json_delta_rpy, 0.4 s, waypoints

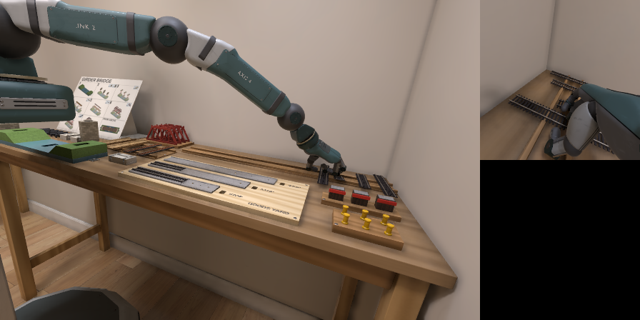R 600 -611 8, 46 7 -89, 13 -99 -1, 23, tips 16 20 106, 17 73 107, 6 44 74. Base. Camera -130 -705 226, 84 47 -27, 51 -86 8

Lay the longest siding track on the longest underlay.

{"arm": {"position": {"x": -0.1, "y": -0.3, "z": -0.3}, "rotation": {"roll": 0.0, "pitch": -0.2, "yaw": 0.1}, "grip": 0.16, "thumb": {"thumb_x": 1.0, "thumb_y": 5.0, "thumb_z": 0.0}, "index": {"index_x": 1.0, "index_y": -5.0, "index_z": 0.0}, "middle": {"middle_x": 0.0, "middle_y": 0.4, "middle_z": -0.6}}}
